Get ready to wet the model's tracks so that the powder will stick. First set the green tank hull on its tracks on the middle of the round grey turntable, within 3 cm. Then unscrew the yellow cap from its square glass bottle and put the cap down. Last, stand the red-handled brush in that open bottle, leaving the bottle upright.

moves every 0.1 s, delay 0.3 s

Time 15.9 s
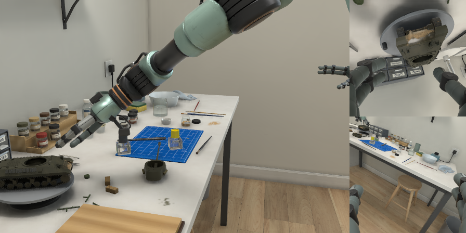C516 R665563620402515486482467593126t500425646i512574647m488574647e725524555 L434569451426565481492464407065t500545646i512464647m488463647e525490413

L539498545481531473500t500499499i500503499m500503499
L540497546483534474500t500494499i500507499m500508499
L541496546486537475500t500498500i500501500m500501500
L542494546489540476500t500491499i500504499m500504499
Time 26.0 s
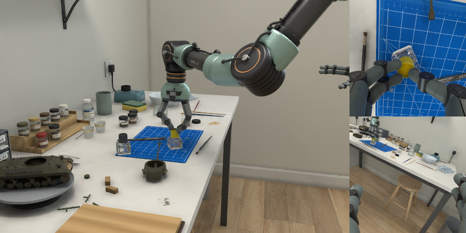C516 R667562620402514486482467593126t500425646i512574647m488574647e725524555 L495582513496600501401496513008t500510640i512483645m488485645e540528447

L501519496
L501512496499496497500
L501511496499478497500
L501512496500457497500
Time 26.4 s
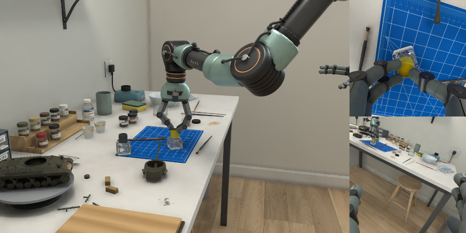C516 R667562620402514486482467593126t500425646i512574647m488574647e725524555 L495582513497600501400497507008t500510640i512484645m488485645e540528447

L501512496500446498500
L501512496500445498500
L501512496500444498500
L502512496501443498500
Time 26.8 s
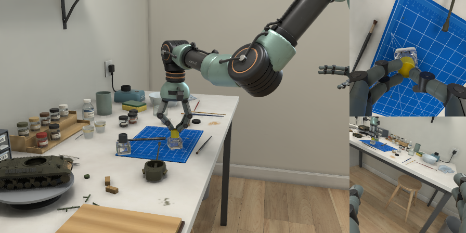C516 R666562620402515486482467593126t500425646i512574647m488574647e725524555 L495582512498600500409498459008t500511641i512485645m488486645e539527446

L502512496501444498500
L502512496501444498500
L503513497500445498500
L503513497500444498500
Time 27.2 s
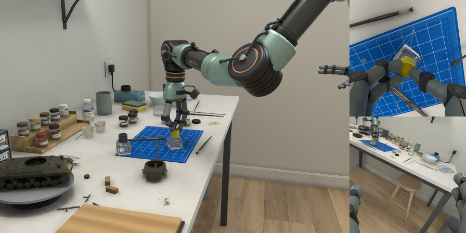C516 R666562620402515486482467593126t500425646i512574647m488574647e725524555 L495582512498600500456499410008t500511641i512485645m488486645e539527446

L503513497501443499500
L503513498501443499500
L503513498501443499500
L502513498501444499500
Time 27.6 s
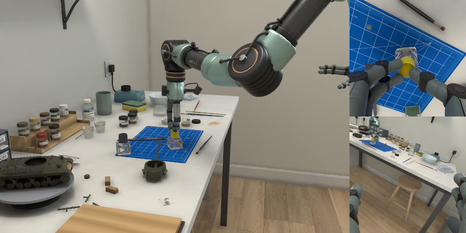C516 R666562620402515486482467593126t500425646i512574647m488574647e725524555 L496582512499600499531500405008t500511641i512485645m488486645e540527446

L502513499501444499500
L502513499501444499500
L502513499501443500500
L501513499500444500500
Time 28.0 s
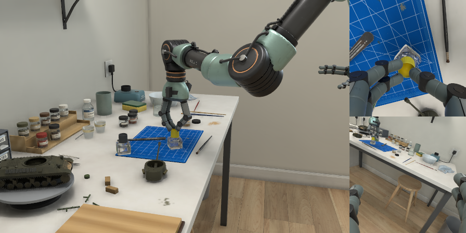C516 R666562620402515486482467593126t500425646i512574647m488574647e725524555 L496582512499600499593501464008t500511641i512485645m488486645e540527446

L501513499500443500500
L500513499500443499500
L500514499500444499500
L500514499500444499500
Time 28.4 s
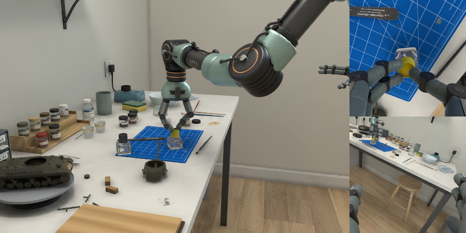C516 R666562620402515486482467593126t500425646i512574647m488574647e725524555 L496582512499600500595501532008t500511641i512485645m488486645e540527446

L500514499500444500500
L499514499500444500500
L499514498500443499500
L499514498500448499500
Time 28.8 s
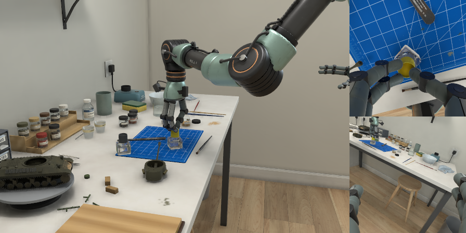C516 R666562620402515486482467593126t500425646i512574647m488574647e725524555 L496582513499600500545500590008t500511641i512485645m488486645e540527446

L499514498499465499500
hold
hold
hold
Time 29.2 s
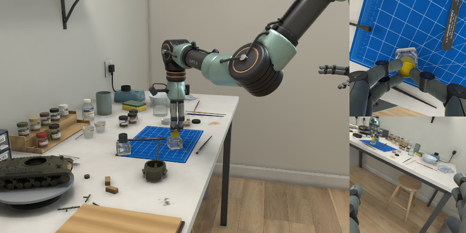C516 R666562620402514486482467593126t500425646i512574647m488574647e725524555 L496582513498600501472499596008t500511641i512485645m488486645e540527447

L500509498
L500504497t500479489i500522491m500522491
L500500498t500483492i500518493m500518493
L500497498t500486494i500514494m500515494
L500495498t500489496i500511496m500511496
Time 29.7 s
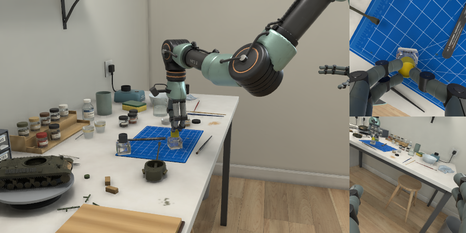C516 R666562620402515486482467593126t500425646i512574647m488574647e725524555 L496581513499600500467500594008t500511641i512485645m488487645e540527446

L501493498500503500500t500490496i500508497m500508496
L501494499500522500500t500495498i500503499m500503498
L502497499500543500500t500505501i500494501m500494501
L502499499500553499500t500512502i500489502m500487502
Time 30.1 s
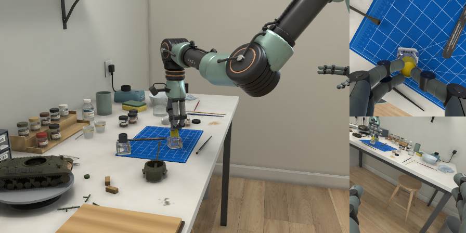C516 R665562620402515486482467593126t500425646i512574647m488574647e725524555 L496580513499600499467500594007t500513643i512488645m488489645e539527446

L501500499500556499500t500513502i500488502m500487502
L501500499500556500500i500492501
L501500499500556500500
L501499498500557500500
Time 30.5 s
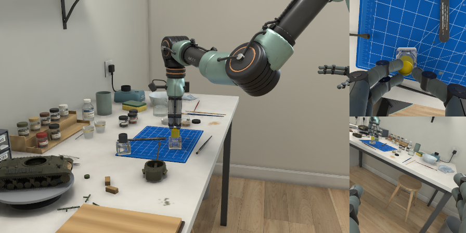C516 R666562620402515486482467593126t500425646i512574647m488574647e725524555 L496579512500600500526500597021t500520645i512481646m488482646e539526445

L501499498500556500500
L501500498500557500500
L501500498500556500500
L500500498500556500500
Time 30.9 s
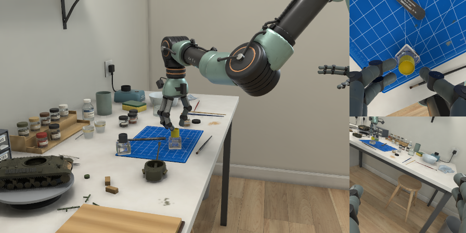C516 R665562620402515486482467593126t500425646i512574647m488574647e725524555 L496579512500600500588500548033t500526645i512476647m488476647e539526445

L500499498500556500500
L500500498500556500500
L500500498500557500500
L499499498499557500500
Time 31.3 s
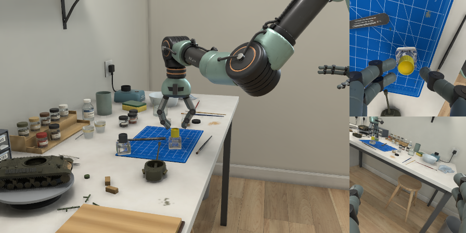C516 R665562620402515486482467593126t500425646i512574647m488574647e725524555 L496579512500600500596500470033t500526645i512476647m488476647e539526444

L499500498499553500500
L500505499500534500500
L501511499
L501513499
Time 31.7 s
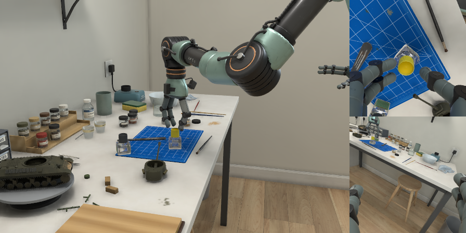C516 R665562620402515486482467593126t500425646i512574647m488574647e725524555 L496579511500600499544500410033t500526645i512476647m488476647e538526444

L500511499500500500500
L500507499
hold
hold
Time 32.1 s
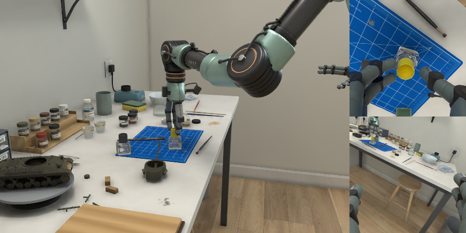C516 R665562620402515486482467593126t500425646i512574647m488574647e725524555 L496584511500600500526500403033t500526645i512476647m488476647e540528445

Lt500496500i500504500m500505500
Lt500495500i500505500
Li500505500m500505500
Lt500495500i500505500m500505500
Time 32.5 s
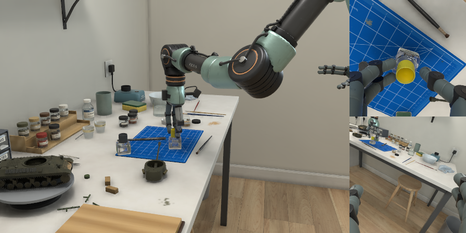C516 R665562620402515486482467593126t500425646i512574647m488574647e725524555 L496585511500600500526500403032t500525645i512476647m488476647e540528445

Lt500495500i500505500m500505500
Li500505500m500501500
Lt500495498i500505498m500505498
Lt500482492i500514494m500515494
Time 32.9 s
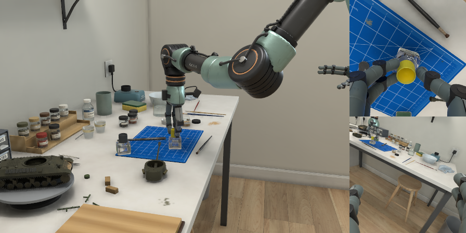C516 R665562620402515486482467593126t500425646i512574647m488574647e725524555 L496585511500600500526500403021t500519645i512482647m488482647e540528445

Lt500472485i500522490m500524490
Lt500477489i500517493m500519492
Li500518493m500519492
L501500500t500477489m500520492
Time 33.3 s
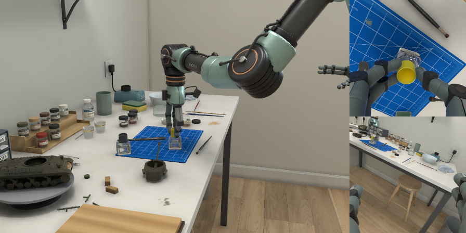C516 R665562620402515486482467593126t500425646i512574647m488574647e725524555 L496585511500600499526500403016t500517645i512484646m488483646e540528445

L501502500500496500500i500519492
L501502500500478500500t500476488m500521491
L501501500501457500500t500473486i500522491m500523490
L500501500501445500500t500470483i500524489m500525488
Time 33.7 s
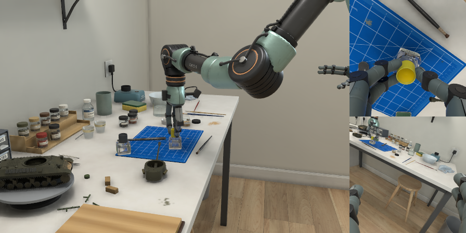C516 R665562620402515486482467593126t500425646i512574647m488574647e725524555 L496585511500600499527499404016t500517644i512484646m488483646e541528445

L500501499500442500500t500469483i500525489m500526488
L500501499500443500500
L501501499500443500500
L501501499500443500500
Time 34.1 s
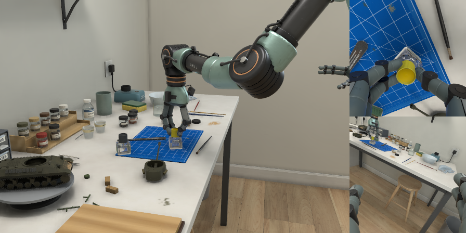C516 R666562620402515486482467593126t500425646i512574647m488574647e725524555 L496585512500600500582500442015t500516644i512484646m488484646e541528446

L500501499500442500500
L500501499500443500500
L500501499500442500500
L500502499501442500500
